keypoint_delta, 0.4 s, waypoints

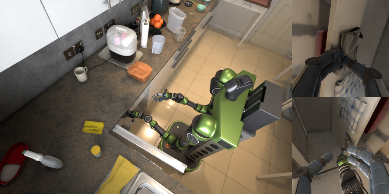R 187 1183 752, -93 37 0, 37 93 0, 28, tips 0 -23 145, 12 21 147, -12 22 146. L -61 1342 642, -66 69 31, -62 -73 29, 0, tips 0 8 144, 12 -3 147, -12 -3 146. Base. Camera 1903, 7 84 54, 100 -9 0

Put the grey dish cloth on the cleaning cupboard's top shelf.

R500500500t500500500i500501500m500500500 L532518485482473507479477509t500475485i500523487m500521488 B500500500
